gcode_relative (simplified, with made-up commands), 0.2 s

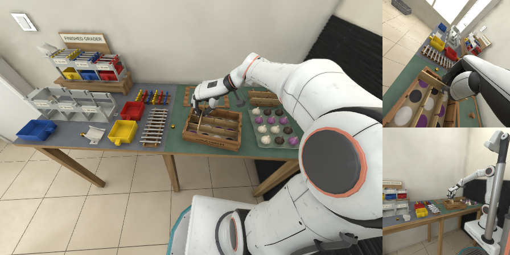R 508 193 129, 10 9 -99, 8 99 10, 0, tips 21 57 176, 33 76 178, 9 76 178, -14 61 79, -31 60 72. Base. Camera 16 169 614, 63 10 -77, 16 -99 0

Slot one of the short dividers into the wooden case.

G91 G1 X4.7 Y0.2 Z-2.4 A0.0 B0.0 C-0.5 S0.0
